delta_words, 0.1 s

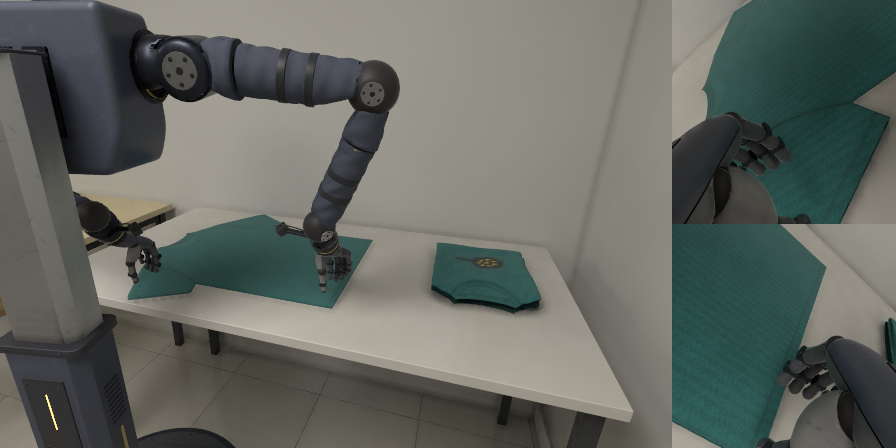R -15 481 882, 1 100 0, 30 0 95, 52, tips 15 14 125, 21 80 125, 4 80 125, -12 81 122, -28 83 109. L -518 481 921, 0 100 0, -30 0 -95, 52, tips 15 -13 124, 21 -80 126, 4 -80 125, -12 -81 122, -28 -83 109. Base. Camera 539, 0 34 94, 100 -1 0

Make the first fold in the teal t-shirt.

R down 15 tipaway 0 open 1t500500500i500500500m500500500r500500500l500501500 L left 1 down 15 near 1 tipaway 1 open 1t500500500i500500500m500500500r500500500l500500500
